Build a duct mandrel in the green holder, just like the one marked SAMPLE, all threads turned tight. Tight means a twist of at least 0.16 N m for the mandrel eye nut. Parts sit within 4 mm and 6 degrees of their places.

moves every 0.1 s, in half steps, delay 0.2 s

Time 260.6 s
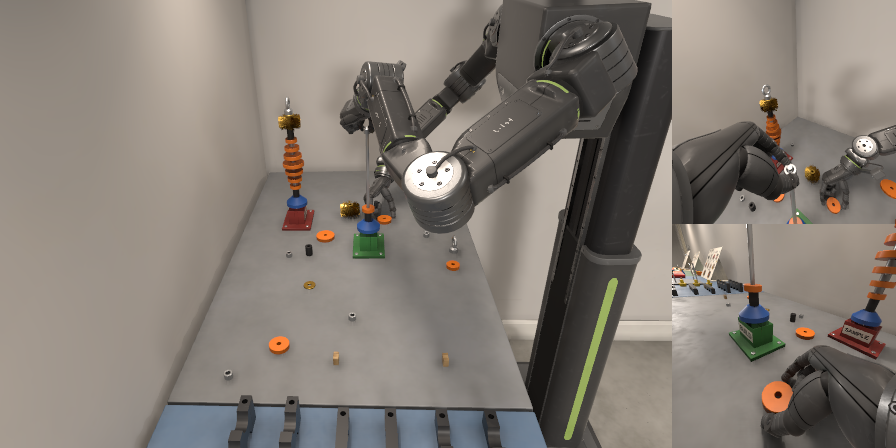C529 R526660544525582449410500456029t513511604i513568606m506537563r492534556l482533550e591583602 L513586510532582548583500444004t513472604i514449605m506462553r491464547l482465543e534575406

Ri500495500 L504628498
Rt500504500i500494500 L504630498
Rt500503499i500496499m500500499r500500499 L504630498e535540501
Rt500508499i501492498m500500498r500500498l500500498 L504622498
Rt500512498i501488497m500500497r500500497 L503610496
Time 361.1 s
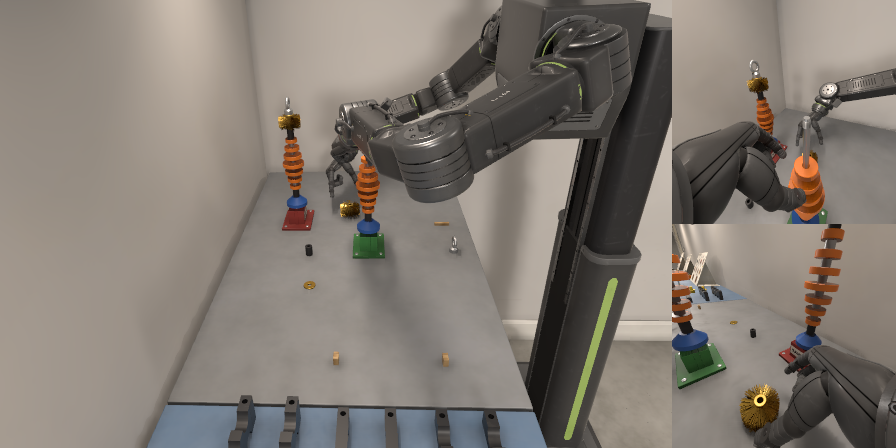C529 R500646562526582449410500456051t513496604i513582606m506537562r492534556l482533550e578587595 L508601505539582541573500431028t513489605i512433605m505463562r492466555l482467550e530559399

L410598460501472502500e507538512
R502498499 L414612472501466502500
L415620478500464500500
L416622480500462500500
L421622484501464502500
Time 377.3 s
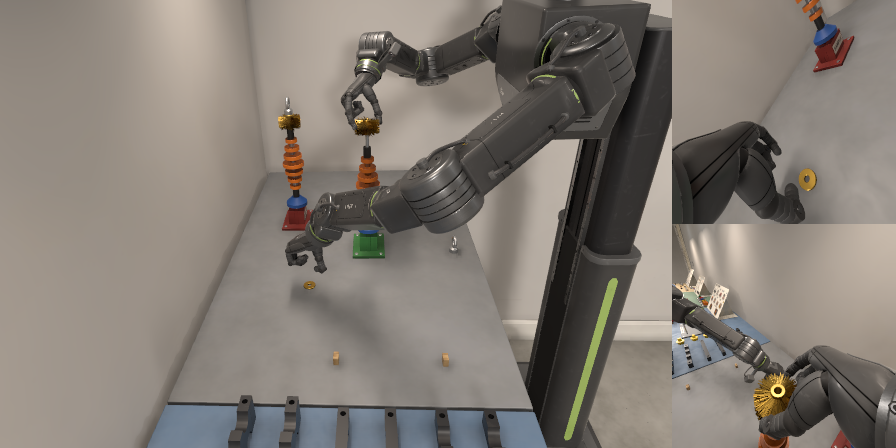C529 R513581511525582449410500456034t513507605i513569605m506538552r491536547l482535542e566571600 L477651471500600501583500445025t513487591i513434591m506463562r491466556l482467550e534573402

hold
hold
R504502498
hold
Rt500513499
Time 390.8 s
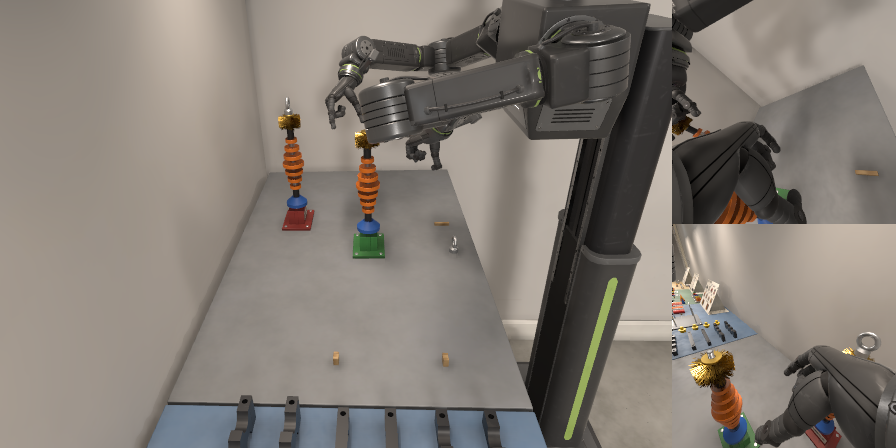C529 R503588537525582448410500456047t513499605i512579606m506536562r492534555l482533550e576567607 L551617522502600502555501416033t513492592i513430592m506463562r492466556l482467550e520556440

L544596414496514502500e531570428
L537596423498512501500e532560434
L528588439498508501500
L520576457
L513552474e523534471
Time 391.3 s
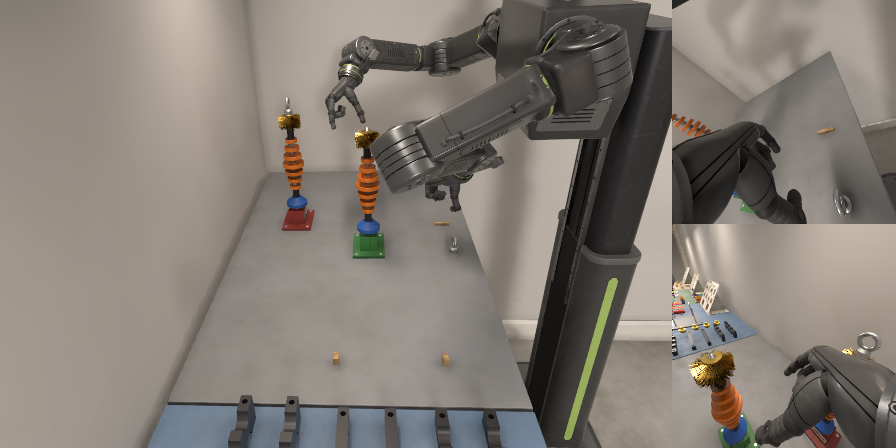C529 R503588537525582448410500456047t513499605i512579606m506536562r492534555l482533550e576567607 L560636505501600500546500411033t513492592i513430592m506463562r492466556l482467550e525571427

L507528487500502500500
L503510494
hold
hold
hold
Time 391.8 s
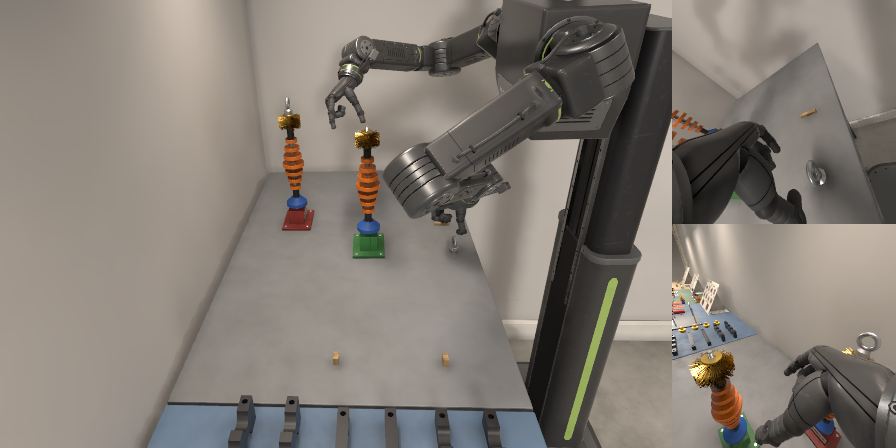C529 R503588537525582448410500456047t513499605i512579606m506536562r492534555l482533550e576567607 L563646500500600500544500410033t513492592i513430592m506463562r492466556l482467550e530577421

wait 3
L499500498
hold
hold
L502498499
hold
hold
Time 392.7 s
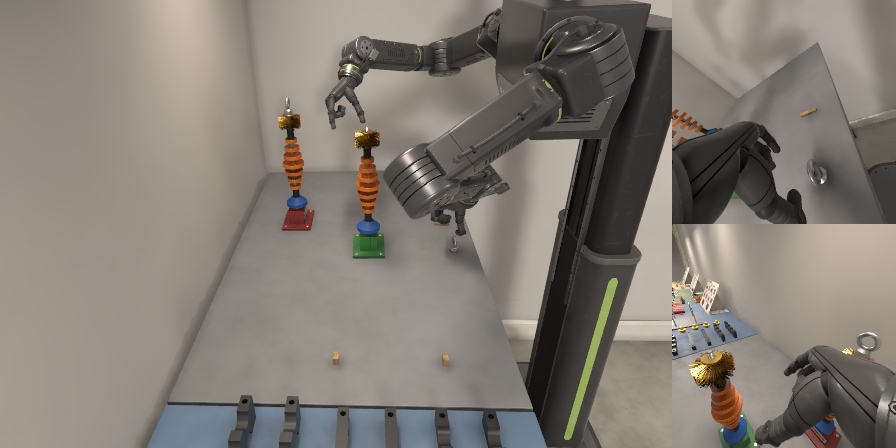C529 R503588537525582448410500456047t513499605i512579606m506536562r492534555l482533550e576567607 L562646500500600500544500410033t513492592i513430592m506463562r492466556l482467550e530577421

Li500499501m500500501
Lt501503505i500495507m499499510r500501504l500501501
Lt502509511i502488512m498490528r499499521l501503511
Lt501515511i503485510m498467539r497478542l499493531
Lt499515506i504489505m499450531r497451541l495465539
Lt499508501i503496502m500464515r499451524l493444523
Lt499504499i502498500m500480501r500465504l493454504
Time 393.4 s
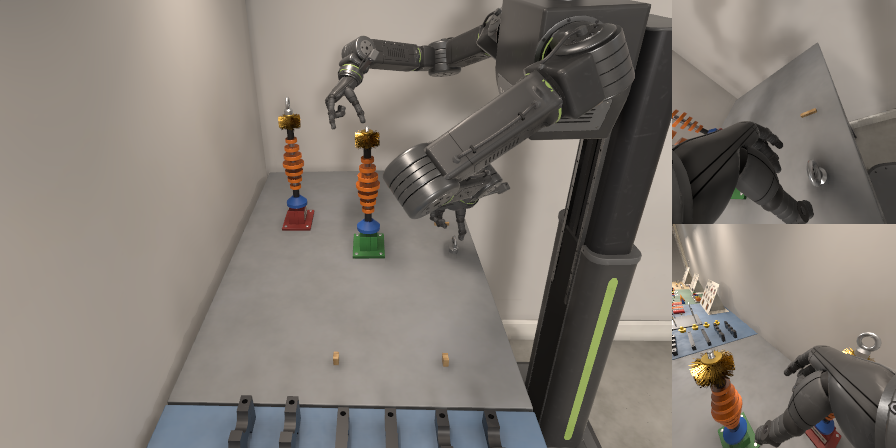C529 R503588537525582448410500456047t513499605i512579606m506536562r492534555l482533550e576567607 L562646500500600500544500410063t514505604i515414604m503444599r490458590l483467573e530577421

Lm500491499r501484498l499479495
Ll500493496
L510508501t500495501i500505501m500505500r500503499l501502501
L523524508501500502500t500495501i500505501m500505500r500504500l500500501
L529542511t500494501i500506501m500505500r500505500e534552504
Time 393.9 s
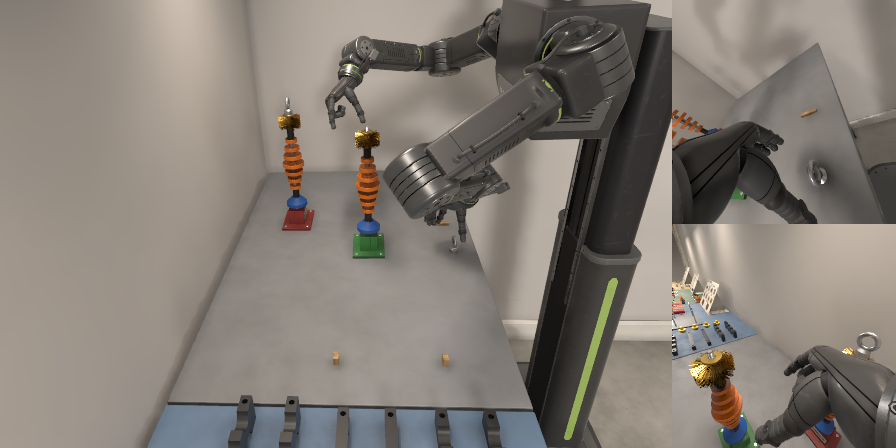C529 R503588537525582448410500456047t513499605i512579606m506536562r492534555l482533550e576567607 L562646500500600500544500410081t513511603i517411604m503411605r490411602l476414587e530577421

L527558508t500494500i500505500m500505500r500505500l501503501e542558498
L518562504t500494500i500505500l500505502
L509558500t500495500i500504500m500505500r500505500l500505502
L506542499t500494500i500504500m500505500r500505500l500506502
L504524498t500494500i500504500m500505500r500505500l500505501
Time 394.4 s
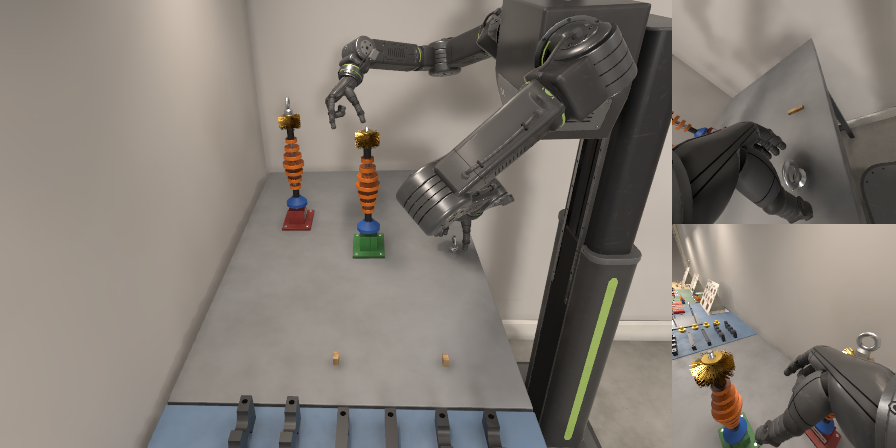C529 R503588537525582448410500456047t513499605i512579606m506536562r492534555l482533550e576567607 L566656502500600500544500410067t513500604i517421605m503421605r490419602l477422591e535585422

Lt500494500i500504500m500505500r500505500l499504500
Lt500495500i500504500m500505500r500505500l499501499
Lt500495500i500504500m500505500r500505500l499498499
Lt500495500i500504500m500505500r500505500l499497498
Lt500495500i500504500m500505500r500505500l499497498
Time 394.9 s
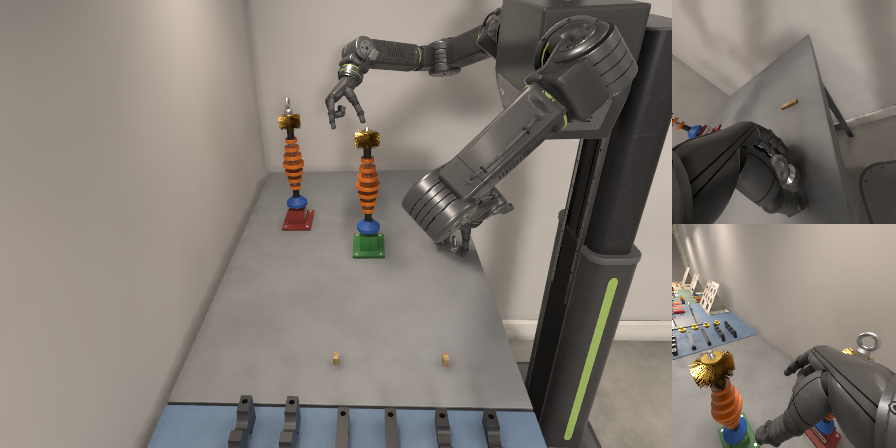C529 R503588537525582448410500456047t513499605i512579606m506536562r492534555l482533550e576567607 L567660502500600500544500410052t513492604i517427605m503429605r490427602l478432594e538588421

Lt500496500i500505500m500505500r500505500l499497498
Lt500496500i500505500m500505500r500505500l499492498
Lt500496500i500505500m500505500r500505500
Lt500496500i500505500m500505500r500505500
Lt500496500i500505500m500505500r500505500
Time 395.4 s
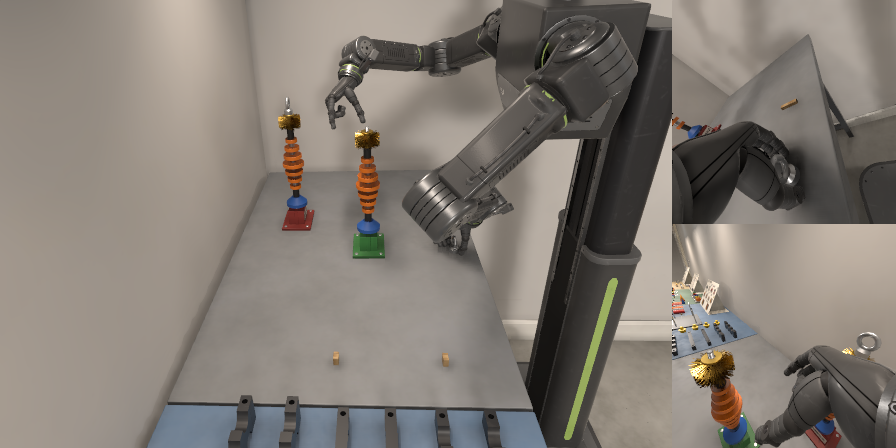C529 R503588537525582448410500456047t513499605i512579606m506536562r492534555l482533550e576567607 L567660502500600500544500410039t513486604i517434605m504436605r490434602l477430593e538588421

Lt500496500i500506500m500505500r500505500
Lt500496500i500506500m500505500r500505500
Lt499496500i500506500m500505500r500505500
Lt499496500i500506500m500505500r500505500
Lt500496500i500506500m500505500r500505500
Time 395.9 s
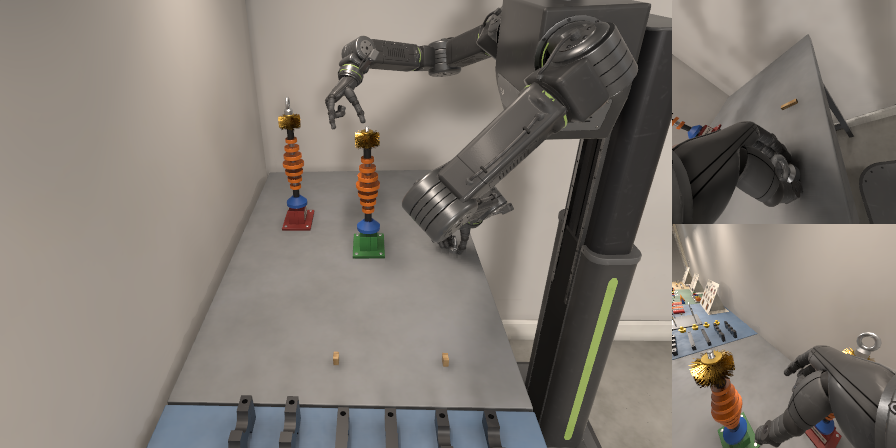C529 R503588537525582448410500456047t513499605i512579606m506536562r492534555l482533550e576567607 L567660502500600500544500410024t513480604i517443606m504444605r490443602l476424592e538588421

Lt500496500i500506500m500506500r500505500
Lt500500499i500503500m500501500r500505500
Lt500495499i500503499m500501499r500506500
Lt501489497i500504498m500502498l501501500
Lt501486496i500505497m500503498
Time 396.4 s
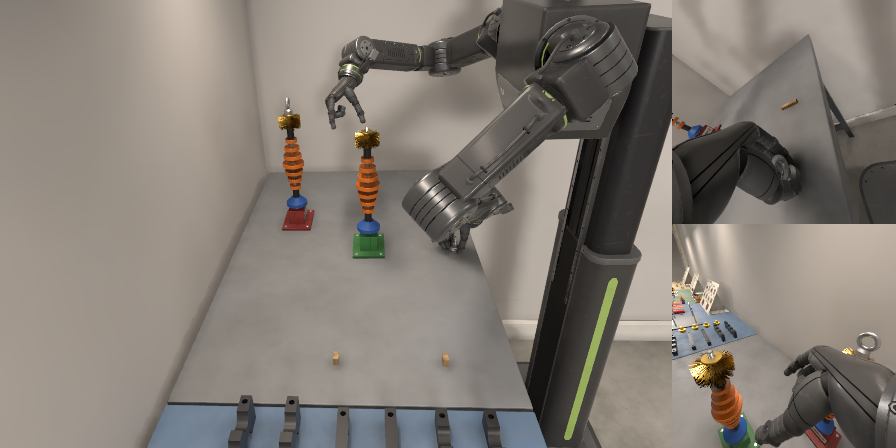C529 R503588537525582448410500456047t513499605i512579606m506536562r492534555l482533550e576567607 L567660502500600500544500410018t512479605i517449606m503449606r490451602l476424592e538588421

Lt501492498i500504498m500502499
Lm500503499l500501500
Lt500494499i500505499
hold
hold
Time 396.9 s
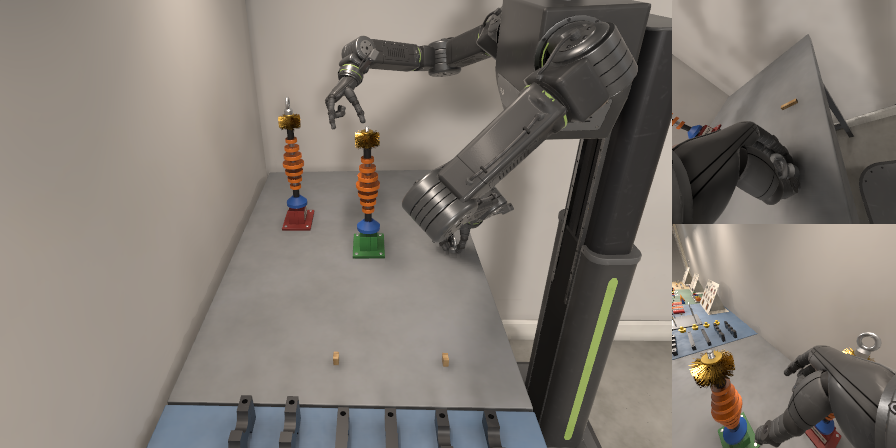C529 R503588537525582448410500456047t513499605i512579606m506536562r492534555l482533550e576567607 L567660502500600500544500410015t513476604i518448605m503448606r490454602l477426592e538588421

hold
L502492499
L502484499
L502470499
L499454498
L491426496e470462496
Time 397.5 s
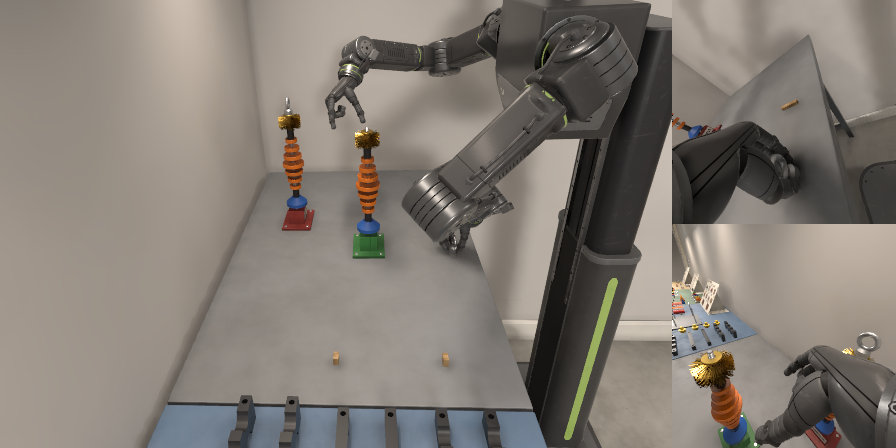C529 R503588537525582448410500456047t513499605i512579606m506536562r492534555l482533550e576567607 L567659502500600500544500410015t513476604i518449605m503448606r490454602l477426592e537588421

L480402493e459442493
L460386490t500492498l500501500e452422483
L442380486t500491497i499505498m501504498e451406472
L429380482t501490497i499506498e453392464
L420382480l500501500e459380459
